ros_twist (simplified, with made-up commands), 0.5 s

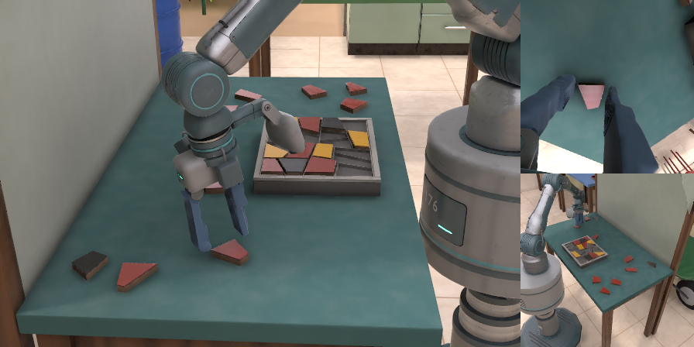R 602 103 39, -21 -3 -98, -97 -15 21, 51. Base. Camera 870 1006 604, -29 -85 -45, -94 33 -2

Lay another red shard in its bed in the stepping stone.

twist: {linear: {x: -0.001, y: 0.011, z: -0.016}, angular: {x: 0.00, y: 0.00, z: 0.00}}
gripper: {position: 0.051}
cmd_vel: {linear: {x: 0.000, y: 0.000}, angular: {z: 0.000}}
